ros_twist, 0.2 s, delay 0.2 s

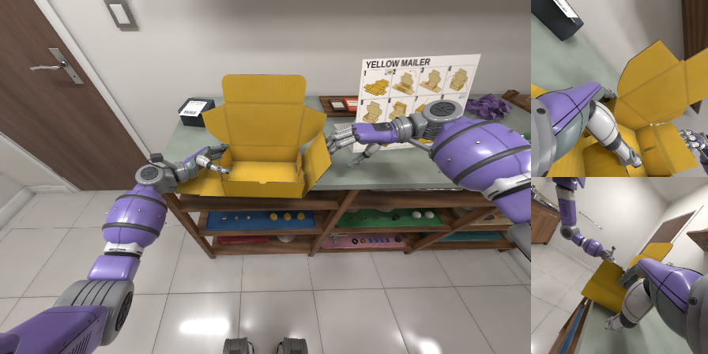R 522 -211 966, 3 49 -87, 5 87 49, 69, tips 15 4 124, 21 89 125, 4 89 125, -13 90 121. L 561 109 927, -7 -100 -5, -99 6 12, 96, tips 19 15 121, 21 -111 122, 4 -109 124, -13 -110 120. Base. Head 0 50. Camera 161 0 1316, 64 0 -77, 0 -100 0

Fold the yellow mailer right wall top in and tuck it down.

right_twist: {linear: {x: 0.005, y: 0.104, z: 0.029}, angular: {x: -0.07, y: 0.01, z: 0.01}}
right_gripper: {position: 0.070}
right_thumb: {thumb_x: 0.000, thumb_y: 0.000, thumb_z: 0.000}
right_index: {index_x: 0.000, index_y: 0.000, index_z: 0.000}
right_middle: {middle_x: 0.000, middle_y: 0.000, middle_z: 0.000}
right_ring: {ring_x: 0.000, ring_y: 0.000, ring_z: 0.000}
left_twist: {linear: {x: 0.000, y: 0.000, z: 0.000}, angular: {x: 0.00, y: 0.00, z: 0.00}}
left_gripper: {position: 0.096}
left_thumb: {thumb_x: 0.000, thumb_y: 0.000, thumb_z: 0.000}
left_index: {index_x: 0.000, index_y: 0.000, index_z: 0.000}
left_middle: {middle_x: 0.000, middle_y: 0.000, middle_z: 0.000}
left_ring: {ring_x: 0.000, ring_y: 0.000, ring_z: 0.000}
cmd_vel: {linear: {x: 0.000, y: 0.000}, angular: {z: 0.00}}
head: {pan: 0.00, tilt: 0.00}
